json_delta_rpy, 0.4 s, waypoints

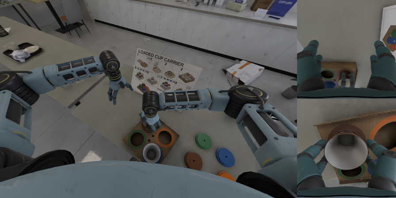R 331 19 79, 0 0 -100, -71 -71 0, 79, tips 19 -48 131, 19 47 131, -19 47 131, -19 -47 131. L 464 202 149, 0 0 -100, 81 -58 0, 112, tips 18 66 131, 19 -66 131, -19 -66 131, -19 66 131. Base. Head 6 56. Camera 125 8 631, 55 5 -83, 10 -100 0

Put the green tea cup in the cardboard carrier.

{"right": {"position": {"x": 0.2, "y": -1.5, "z": 31.2}, "index": {"index_x": 0.0, "index_y": 0.2, "index_z": -0.1}, "middle": {"middle_x": 0.0, "middle_y": 0.6, "middle_z": -0.1}, "ring": {"ring_x": 0.0, "ring_y": -0.6, "ring_z": 0.0}}, "left": {"position": {"x": 0.0, "y": 0.1, "z": 0.0}, "rotation": {"roll": 0.1, "pitch": 0.0, "yaw": 0.0}, "thumb": {"thumb_x": 0.0, "thumb_y": 0.2, "thumb_z": -0.1}, "index": {"index_x": 0.0, "index_y": 0.1, "index_z": 0.6}, "middle": {"middle_x": 0.0, "middle_y": -0.1, "middle_z": -0.1}, "ring": {"ring_x": 0.0, "ring_y": -0.1, "ring_z": 0.1}}, "base": {"forward": -0.2, "left": 0.1, "turn_left": 0.0}}
